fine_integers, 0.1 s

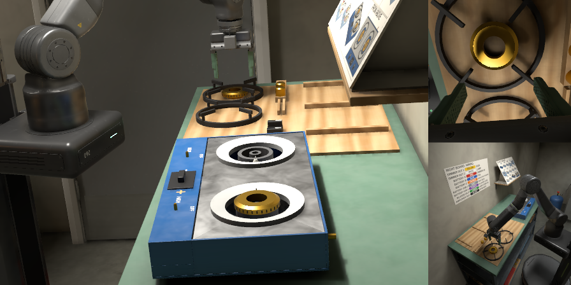R 356 450 911, 0 -1 -100, 97 25 0, 88. Base. Camera 1037 -1394 1416, -36 87 -34, 93 35 -8
35560,45014,91068,19151,24831,-83,8774,0,0,0

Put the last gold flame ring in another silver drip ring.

34194,48368,88883,19167,24879,-24,8774,13,-5,-5
